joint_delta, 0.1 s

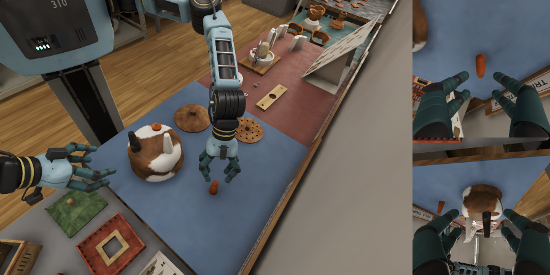R joints 86 55 -96 103 -55 54 24, 457 -81 962, -8 70 -71, -99 -13 -3, 74, tips 19 -45 131, 19 45 131, -19 45 131, -19 -45 131. L joints 94 33 -110 68 -77 53 81, 643 177 906, 29 -24 -93, 64 77 1, 40, tips 18 28 131, 19 -28 131, -19 -28 131, -19 28 131. Torso joints 693. Camera 795 -44 1436, -42 42 -81, 62 78 8

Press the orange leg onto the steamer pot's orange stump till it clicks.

R500500500499500500500501t500499500i500500499m500500500r500500500 L461465502446502479481501t500500499i500500500m500500500r500500500
